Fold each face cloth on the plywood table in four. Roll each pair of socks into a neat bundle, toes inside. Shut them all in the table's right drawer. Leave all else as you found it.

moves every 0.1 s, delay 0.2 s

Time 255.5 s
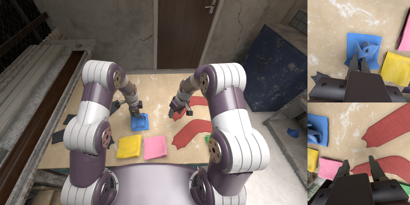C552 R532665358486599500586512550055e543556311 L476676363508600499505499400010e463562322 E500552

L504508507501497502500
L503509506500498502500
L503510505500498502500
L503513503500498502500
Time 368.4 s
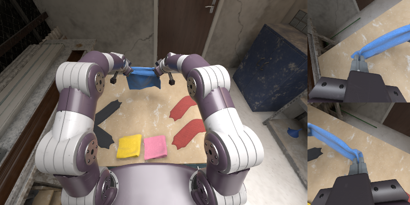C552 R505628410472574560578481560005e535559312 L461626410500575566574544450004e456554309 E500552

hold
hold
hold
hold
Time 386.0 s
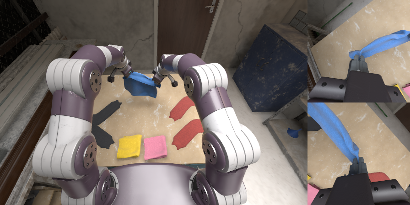C552 R505637398480588542556475579005e533558311 L462623398499587549574533442004e457549305 E500552

hold
hold
hold
hold
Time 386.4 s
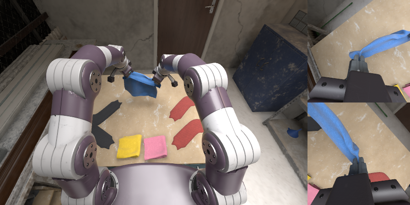C552 R505637398480588542556475579005e533558311 L462623398499587549574533442004e457549305 E500552

hold
hold
R501503499 L499502500
R501507500 L499506501500499501500
R502512501 L499509502499499501500
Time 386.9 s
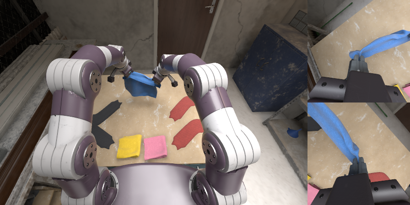C552 R505637398480588542556475579005e533558311 L462623398500587549574533442004e457549305 E500552

R502515502499500499500 L499512502
R502516502498500498500 L499514502499500500500
R502515502 L499514502
R501513501 L499510502499499500500
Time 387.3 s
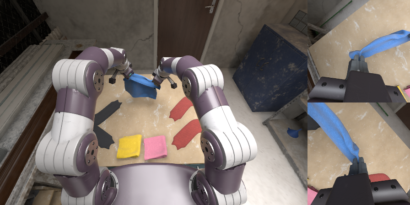C552 R505642399480589541556476579005e532560314 L462628399499588547574533441004e457551307 E500552

R502509500499500499500 L499507500
R502505499 L499503499
hold
hold
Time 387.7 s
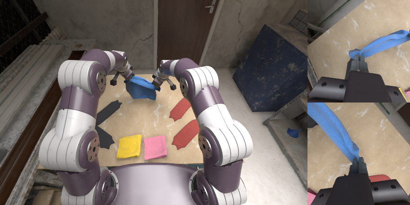C552 R505647400481590540556477580005e532564316 L462633400499589546574531441004e457554310 E500552

hold
hold
hold
hold
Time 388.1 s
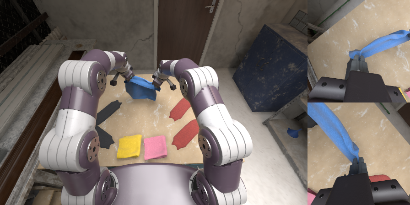C552 R505647401481590540556476580005e532564317 L462633401499589546574531441004e457554310 E500552

hold
hold
hold
R501508477494503498500 L498508478494500500500
R500517457488506496500 L498518458488500500500
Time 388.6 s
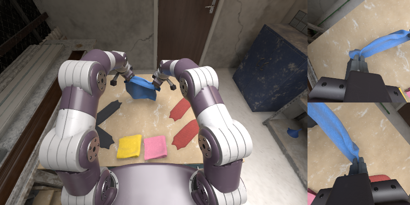C552 R505647401481590540556476580005e532564317 L462633401499589546574531441004e457554310 E500552

R500522450487506495500 L497523451487499500500
R502525453487506495500 L498526453487499500500
R503529457487506496500 L498532457487499500500
R503531460488506496500 L499537460487500501500
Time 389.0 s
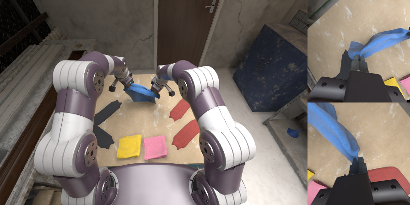C552 R504653387486594530560484578005e530561313 L462640387499594534574523437004e457552307 E500552

R503530463489506496500 L499537463488500501500
R503527465490506496500 L498537465489499500500
R502525466492506497500 L498537466490499500500
R502524469493506497500 L498536468492500500500
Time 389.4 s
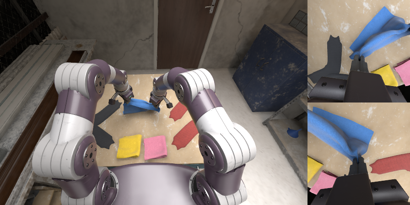C552 R505666371493599515566493575005e527563312 L461655371499599517574512434004e457554307 E500552

R502522473493506497500 L499535470493500500500
R502520477494505497500 L499533475493500500500
R502518485495504498500 L499528482495500500500
R501516491 L499524487497500500500
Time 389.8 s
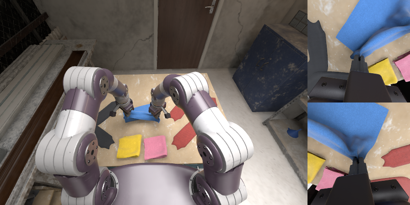C552 R505676359498600504572498569005e524567313 L461671358499600505575504434004e457560312 E500552

R501513494 L499520492
R502512495 L500517493
R501511497 L500514494
R501509497 L500511496
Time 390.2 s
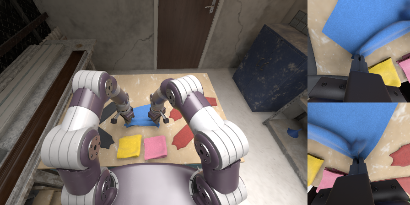C552 R505684354500600500574500567005e522571315 L460682353499600500574500433004e457566316 E500552

L499506497
R501500499500501500500
hold
hold
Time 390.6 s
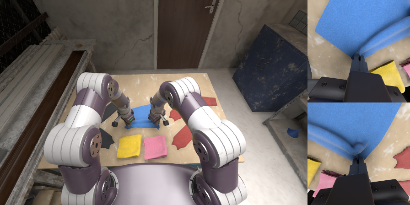C552 R505687354500600500574500567005e522573316 L460687352499600500575500433004e458569317 E500552

R502497498 L500495497499499500500
R502495498500499499500 L500490496499498500500
R501492497500498499500 L500486494500498501500
R501491496499498500500 L501483492500497501500
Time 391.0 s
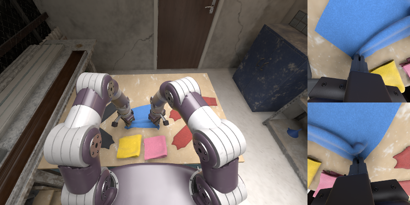C552 R505687354499600500575500567005e522573316 L460686352499600499575500434004e458568317 E500552

R502492496499498500500 L501484490499497500500
R502494496500497500500 L501487490499497500500
R502496496500497499500 L501491490500496500500
R502497495500497499500 L501495488500496500500
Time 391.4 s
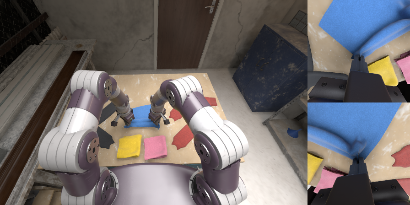C552 R505684353499600500572500569005e522571315 L461680349499600500577500436004e458563313 E500552

R501499494500497500500 L501497486499496500500
R502500494499497500500 L501499485499495501500
R502502494499496499500 L502500484499495501500
R502503493500496499500 L503500483500495500500
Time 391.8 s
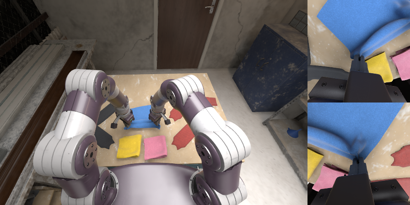C552 R505683352500600500569500573005e523569313 L461677345500600500580500441004e458560310 E500552

R502504492500497500500 L503500481500495500500
R502505492500497500500 L503500480500495500500
R502505493500497500500 L503501483499495500500
R501504495500498500500 L502501487
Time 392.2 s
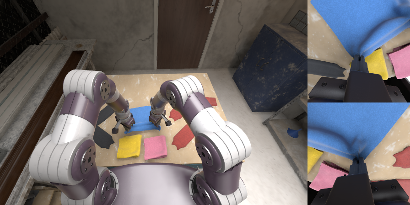C552 R506684350500600500565500576005e522570313 L462678339499600500584501446004e459558307 E500552

R501502496 L501501492
R501501497500499499500
L500499497500499501500
hold
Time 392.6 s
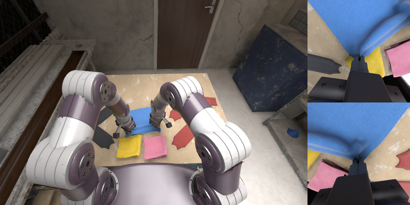C552 R506686348499600500563501578005e522570313 L464678334500600499587500450004e459558306 E500552

R502499499
R502499499500500500540 L499499498500500500540
R501499499500500500540 L499499498500500500540
R500500499500500500533 L500499498500499500523
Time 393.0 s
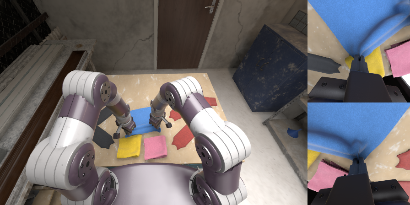C552 R506686348500600500562500578005e522570313 L464678334499600499587501450004e460558305 E500552

hold
R501499499
hold
hold
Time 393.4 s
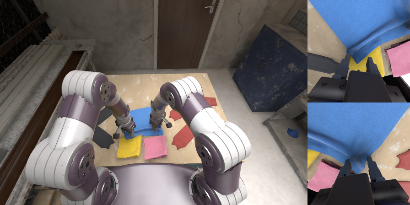C552 R506687348500600500562500578046e522570313 L463678334499600499587500451046e459558305 E500552

hold
R501494499500498500520 L498496500500503500520
R503488499500496500500 L496491501500506500500
R505483500500494500500 L493487502500508500500
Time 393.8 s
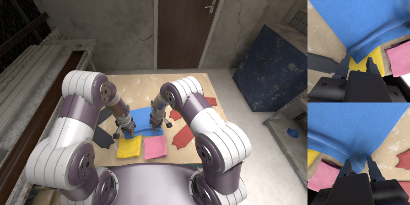C552 R506686348500600500562500579046e522570313 L463678334499600499587500450046e459558305 E500552

R506481502500492500500 L491486502500510500500
R507484503500489500500 L491490503500512499500
R508490504500488501500 L491495505501512499500
R507494505500487503500 L490498506501512498500
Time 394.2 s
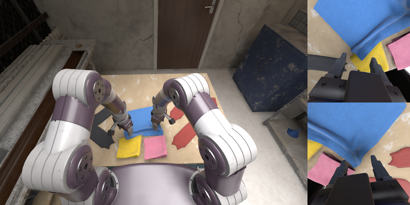C552 R508679349500600500553500585066e524566311 L460673335500600500579500439066e457554303 E500552

R507496506501486504500 L490499507502512497500
R507496507501485504500 L491499508502513496500
R507497507501485504500 L491499508502513496500
R508497508501485504500 L491499509502513496500
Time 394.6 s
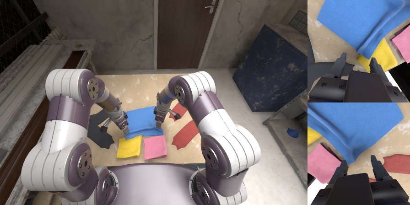C552 R511677351495600500534501594066e528564311 L456672338504600501566498425066e453554303 E500552

R508498509501485504500 L490499510503513496500
R508498511501485504500 L490499511503513496500
R508498512501485504500 L491499512502512496500
R508498512501485504500 L491500513502512496500
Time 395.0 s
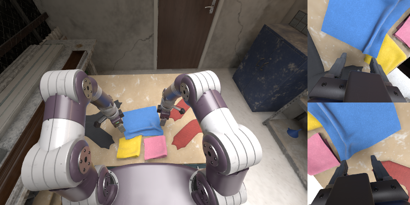C552 R515676356489599499512502599066e532564313 L451672343511599503550497413066e449556304 E500552

R508499512501485503500 L491500513503512496500
R507499510501488503500 L492499510502510497500
R505499508501492502500 L495499507502507498500
R503498504501496501500 L498499504501504499500
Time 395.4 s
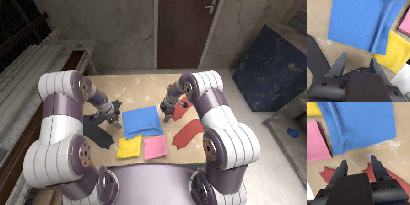C552 R518676361484599497489501599066e536567316 L447672348518598503533497406066e444559307 E500552

hold
R501499499500500500500 L500499499
hold
R499500500 L501500500500500501500
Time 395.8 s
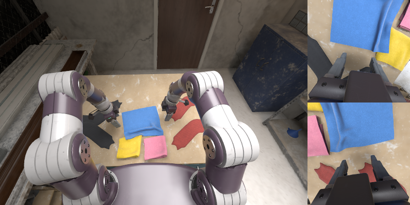C552 R519675363483598497483500599066e537568317 L446672350520598503528497404066e443560308 E500552

R491503501500500498500 L507504502500500503500
R482507503501499496500 L515509505500501504500
R473511505502497494500 L522515508499501506500
R469515506502497493500 L525519510499501509500
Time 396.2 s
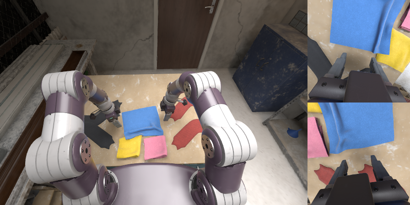C552 R516677364485599497483501599066e536569318 L448674351517599503528498404066e444561309 E500552

R473516505502497492500 L522520509499502510500
R480515503502497493500 L516519506499502509500
R489514501502498495500 L508516502499501506500
R497514500501499497500 L503515499499501504500
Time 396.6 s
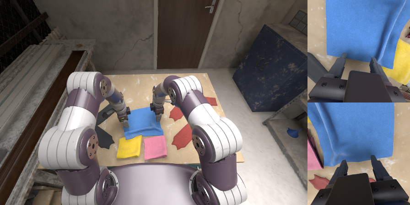C552 R504683366496600498479501598066e525575320 L458682355504600500526499403066e453566315 E500552

R500514500 L501514499
R500513499 L500514499
R500510499 L500510499
R501507499 L500506498
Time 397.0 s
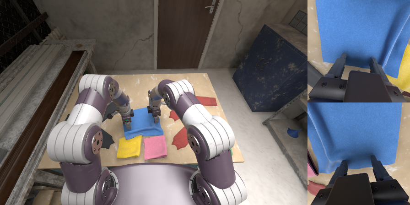C552 R503690366500600499477501597066e521581322 L459689356499600499525499403066e457572320 E500552

L500503499
R501503499 L500503499
hold
hold
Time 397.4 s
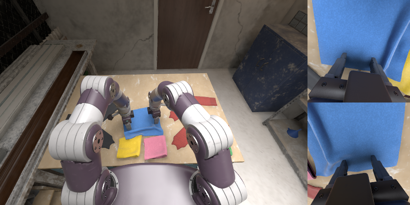C552 R502692367500600500477500597066e520583323 L459691356499600499525500403066e457574321 E500552

R501503500 L500503502
R500502502500501500500 L499503505500501500500
R500502505500503500500 L499503509500503500500
R500503508500503500500 L499503512500504500500
R500503509500503500500 L498503514500504500500
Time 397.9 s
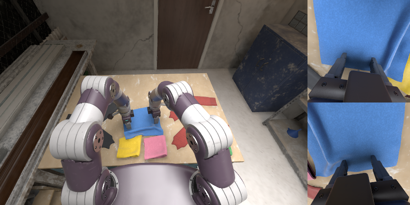C552 R502692368500600500478500598066e520584324 L459691358499600499523500403066e457575322 E500552

R500502508499504500500 L498503514500503500500
R500503508500504500500 L498503514500503500500
R500503508500504500500 L498503514500504500500
R501503508500504500500 L498503514500504500500
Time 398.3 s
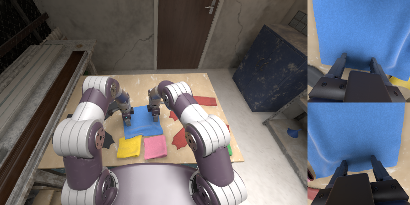C552 R502692372500600500483500599065e520586325 L458691363499600499518499402066e456577324 E500552

R501503508500504500500 L498503514500504500500
R500503507500503500500 L499503511500503500500
R500503505500502500500 L499503508500502500500
hold
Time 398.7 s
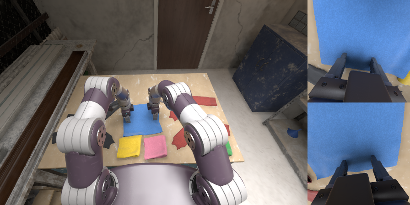C552 R502692375500600500489500599066e521588327 L457691369499600499513499401066e456580327 E500552

hold
hold
R501499500 L500500500
R501496500 L500497500
R501494499 L500495499
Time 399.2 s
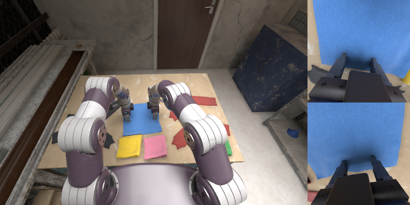C552 R502692376500600500490500599066e521589327 L457691371499600499511499401066e456581327 E500552

R501493497 L500493496
R501494491 L501494491
R501497488500499500500 L502496487500499500500
R501501490 L501501489
